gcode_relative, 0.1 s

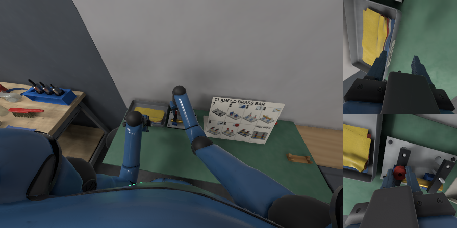R 602 51 943, 8 6 -100, 42 -91 -2, 28. L 445 220 973, 37 0 -93, -92 -8 -37, 58. Base. Head 9 54. Camera 103 11 1621, 57 9 -81, 15 -99 0

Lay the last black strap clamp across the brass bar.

T1 G91 G1 X0.0 Y0.0 Z-0.5 A0.0 B0.0 C-3.8 S0.4
